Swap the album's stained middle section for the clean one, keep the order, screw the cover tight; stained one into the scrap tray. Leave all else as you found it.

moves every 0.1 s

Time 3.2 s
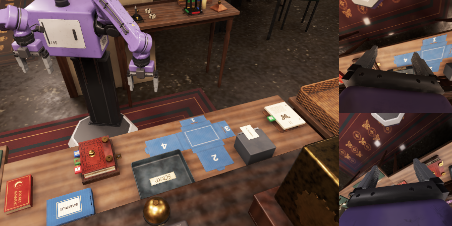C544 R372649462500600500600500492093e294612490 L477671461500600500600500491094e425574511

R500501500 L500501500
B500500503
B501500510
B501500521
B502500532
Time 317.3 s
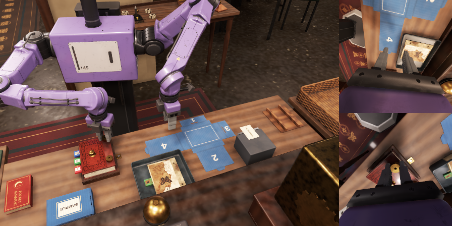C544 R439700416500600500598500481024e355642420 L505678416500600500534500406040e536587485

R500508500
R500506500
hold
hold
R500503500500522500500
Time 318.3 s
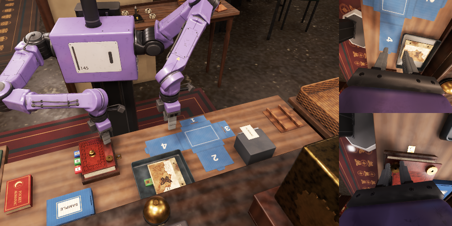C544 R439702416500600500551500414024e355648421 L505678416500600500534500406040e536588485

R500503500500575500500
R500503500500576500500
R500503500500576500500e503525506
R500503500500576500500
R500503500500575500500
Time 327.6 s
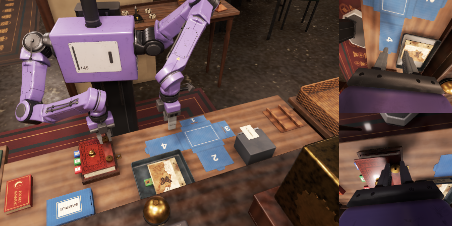C544 R439702416500600500593500538025e364680434 L505678416500600500534500406040e536587485

hold
R501502500500501500500
hold
hold
R501502500500496500510
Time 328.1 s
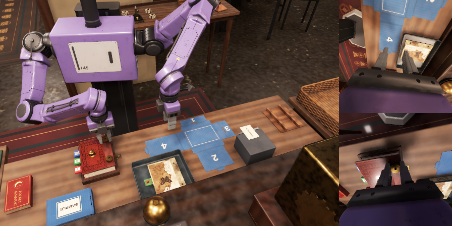C544 R439702416500600500594500534025e364680434 L505678416500600500534500406040e536587485

R501501500500489500500
R500501500500471500500
R500500500500453500500
R499501500500439500500e493487492
R500501500500432500500
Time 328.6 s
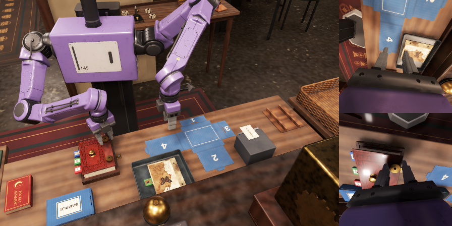C544 R439702416500600500572500569035e363678432 L505678416500600500534500406040e536587485

R500501500500430500500
R500501500500429500500
R500501500500429500500
R500501500500428500500
R500501500501428500500
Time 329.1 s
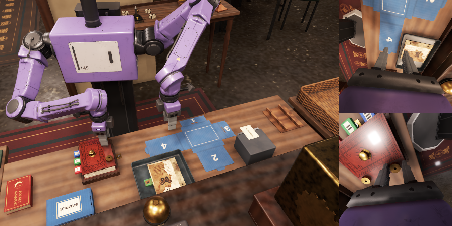C544 R439702416500600499485501599035e359671428 L505678416500600500534500406040e536587485

R500501500501428500500
R499501500500429500500
R500501500500429500500
R500500500500429500500e496478492
R500500500500429500500
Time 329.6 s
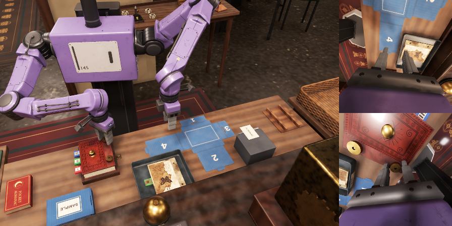C544 R439702416500600499410500543035e357662425 L505678416500600500534500406040e536587485

R500500500500429500500
R500501500500429500500
R500501500500429500500
R500501500501429500500
R500501500501428500500e497480496
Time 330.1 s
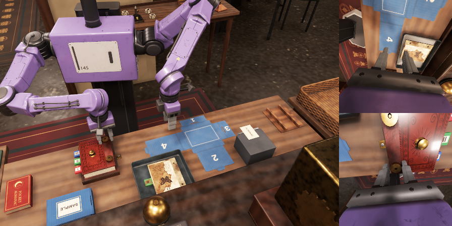C544 R439702416500600499413500450035e356654422 L505678416500600500534500406040e536587485

R499501500501428500500
R499501500500428500500
R500501500500429500500
R500501500500429500500
R500501500500429500500e500481498
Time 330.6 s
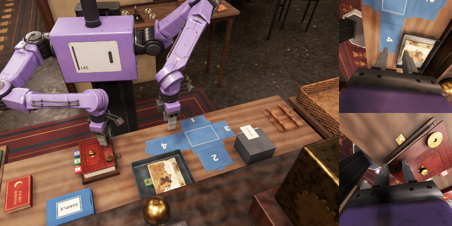C544 R439702416500600500492500400035e355646421 L505678416500600500534500406040e536587485

R500501500500428500500
R500500500500432500500
R500500500500454500500
R500501500500482500464
R500501500500517500500
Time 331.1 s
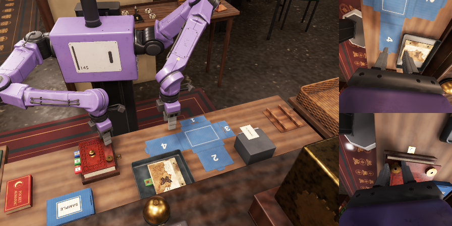C544 R439702416500600500563500422024e356640420 L505678416500600500534500406040e536587485

R500501500500545500500
R500501500500564500500e499517501
R500501500500573499500
R500501500500575499500
R500501500500576499500
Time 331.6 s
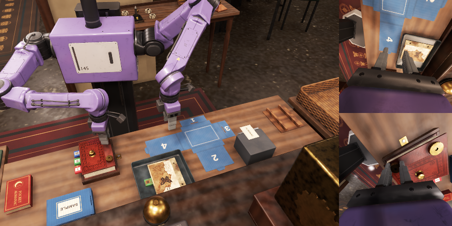C544 R439702416500600500492500400024e355646421 L505678416500600500534500406040e536588486

R500501501500576499500e499523504
R500501501500576499500
R500502501500576499500
R500502501500576500500
R500502501500576500500
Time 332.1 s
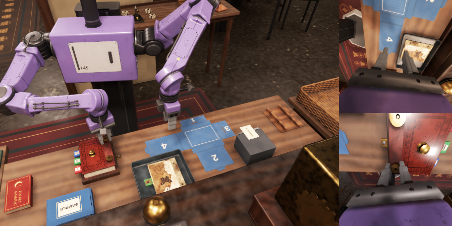C544 R439702416500600500411500455024e356655422 L505678416500600500534500406040e536587485

R501502501500576500500
R501502501500576500500
R501502501500576499500e505525508
R501502501500576499500
R501502501500576499500
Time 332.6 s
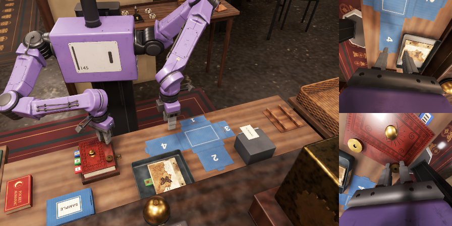C544 R439702416500600500416500554024e357663425 L505678416500600500534500406040e536587485

R501502501500576499500
R501502501500576499500
R501502500500576499500
R502502500500576499500
R502502500500576499500
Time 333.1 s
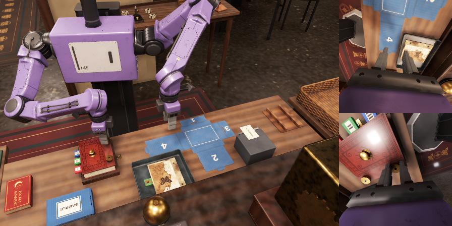C544 R439702416499600500502500600024e359672429 L505678416500600500534500406040e536587485

R502502500499576500500
R502502500499576500500
R501502500499573500500
R501502500499554499500
hold
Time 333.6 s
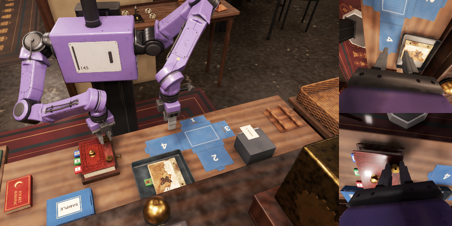C544 R439702416499600500584500554024e363679433 L505678416500600500534500406040e536587485

hold
hold
hold
R501502500500500500500
hold
hold
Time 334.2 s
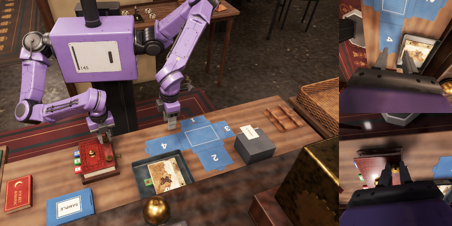C544 R439702416500600500590500544024e363680433 L505678416500600500534500406040e536587485

R501502499500496500512
R501502499500489500500
R501502499500469500500
R500501500500449500500
R499500500500434500500
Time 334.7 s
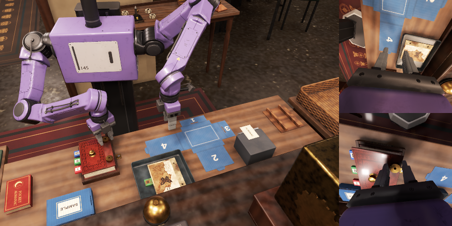C544 R439702416499600500570500571036e363678432 L505678416500600500534500406040e536587485

R499500500500427500500
R500500500500424500500e492482490
R500501500500423500500
R500501501500423500500
R500501500500423500500
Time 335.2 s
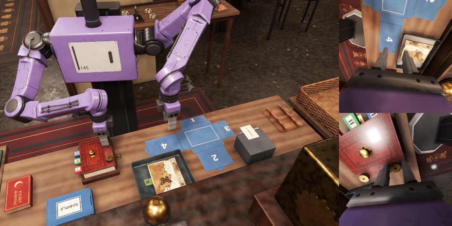C544 R439702416500600499475501597036e359671428 L505678416500600500534500406040e536587485

R500501500501423500500
R500501500501423500500
R500501500501423500500
R500501500500423500500
R500501500500423500500
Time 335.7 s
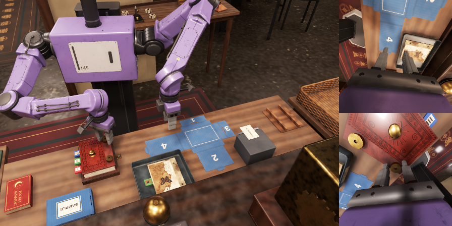C544 R439702416500600500404500527036e357662424 L505678416500600500534500406040e536587485

R500501500500423500500
R500501500500423500500e496477494
R500500500500423500500
R500500500500423500500
R500500500500423500500
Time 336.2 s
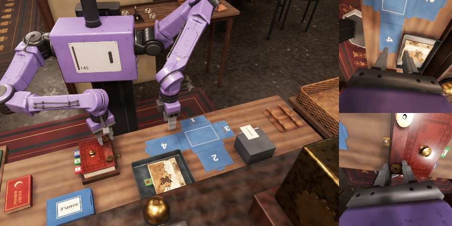C544 R439702416500600499428499430036e356652422 L505678416500600500534500406040e536587485

R500501500501423500500e497480497
R500501500501423500500
R499501500501423500500
R500501500500423500500
R500501500500423500500
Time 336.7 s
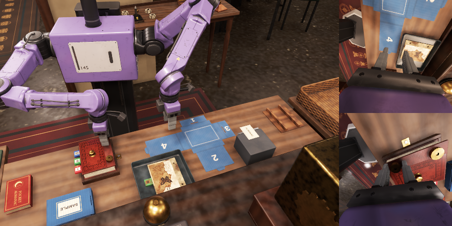C544 R439702416500600500524500403036e355644421 L505678416500600500534500406040e536587485

R500501500500423500500
R500501500500423500500e501481499
R500501500500428500500
R500501500500450500500
R500500500500479500464
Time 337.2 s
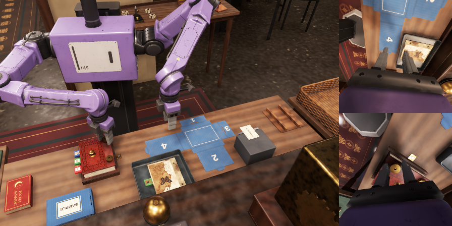C544 R439702416500600500591500460036e356637420 L505678416500600500534500406040e536587485

R500501500500515500500
R500501500500543500500
R500501500500561500500e497516501
R500501500500569500500 Le500500501
R500501500500572499500
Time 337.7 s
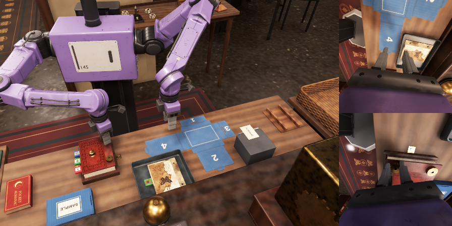C544 R439702416500600500552500415024e356641420 L505678416500600500534500406040e536587485

R500501500500573499500
R500501500500573499500
R500501500500573499500
R500501501500573500500
R500501501500573500500
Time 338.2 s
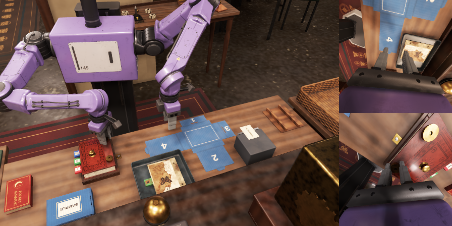C544 R439702416500600500457500410024e355648421 L505678416500600500534500406040e536587485

R500501501500572500500
R500501501500572500500
R500501501500572500500
R500501501500573500500e503522505
R500501501500573500500
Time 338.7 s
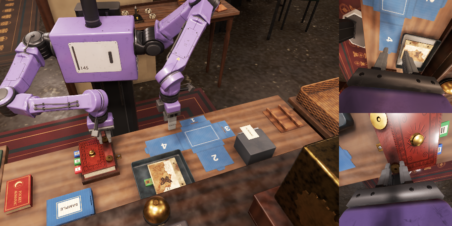C544 R439703416500600500401500485024e356656423 L505678416500600500534500406040e536587485

R501501501500573500500
R501501501500573500500
R501501501500573500500
R501501501500573500500
R501501501500572500500
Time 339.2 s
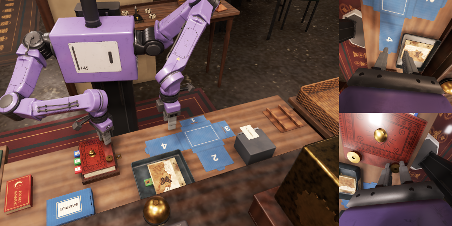C544 R439703416499600500433500574024e357664425 L505678416500600500534500406040e536588485

R501501501500572499500e507523510
R501501501500572499500
R501501501499573499500
R501501500499573500500
R501501500500573500500
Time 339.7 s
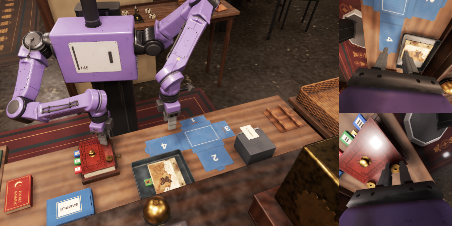C544 R439703416499600500525500597024e360673429 L505678416500600500534500406040e536587485

R501501500500573500500
R501501500500572499500
R501501500499569500500
R501501500499551500500
hold
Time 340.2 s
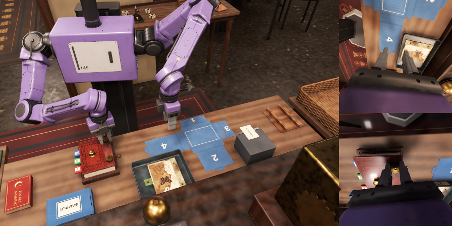C544 R439703416500600500590500543024e363680433 L505678416500600500534500406040e536587485

hold
hold
hold
hold
R501501500500496500512
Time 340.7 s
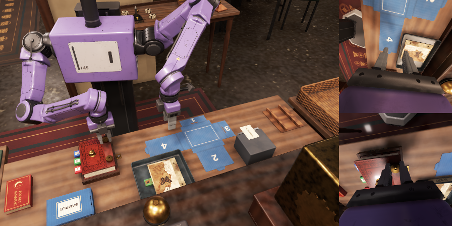C544 R439703416500600500593500537029e364680434 L505678416500600500534500406040e536587485

R501501500500490500500
R500501500500470500500
R499501500500450500500
R499501500500434500500
R499501500500427500500
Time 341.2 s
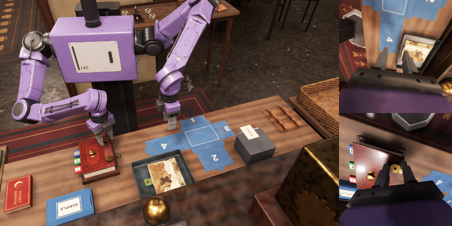C544 R439703416499600500561500579036e362677432 L505678416500600500534500406040e536587485

R500501500500424500500
R500501500500423500500
R500501500500423500500
R500501500501423500500
R500500500501423500500e493479491
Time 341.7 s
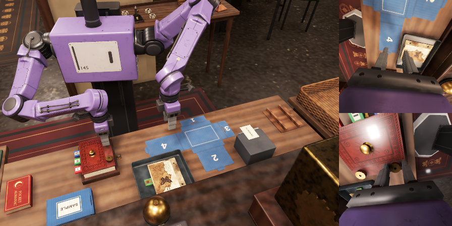C544 R439703416499600500462500593036e359669427 L505678416500600500534500406040e536587485

R500501500501423500500
R500501500500423500500
R500501500500423500500
R500500500500424500500
R500500500500424500500
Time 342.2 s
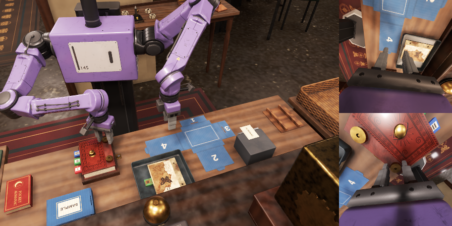C544 R439703416500600499401500514036e357660424 L505678416500600500534500406040e536587485

R500500500500423500500
R500501500501423500500
R500501500501423500500e497477495
R500501500501423500500
R500501500500423500500
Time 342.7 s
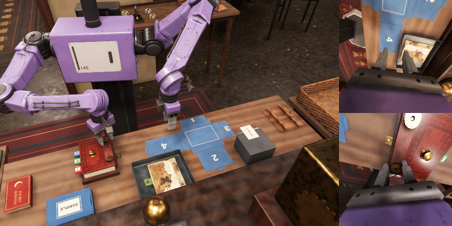C544 R439703416500600500438500421036e356651422 L505678416500600500534500406040e536588485

R500501500500423500500
R499501500500423500500e498481498
R499500500501423500500
R499500500501423500500
R500501500500423500500
